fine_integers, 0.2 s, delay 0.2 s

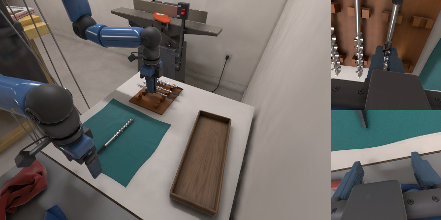R 495 -170 879, 0 0 -100, 100 -1 0, 88. L 455 237 870, 0 0 -100, -2 -100 0, 13. Base. Camera 797 -277 1323, -34 65 -69, 87 50 4
49525,-17021,87855,-22262,-22138,23,8800,45473,23706,86973,-31411,237,-8,1265,0,0,0

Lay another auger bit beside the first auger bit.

49510,-17035,87863,-22289,-22115,12,8800,46394,18213,89352,-30770,6273,-3,0,-6,2,1
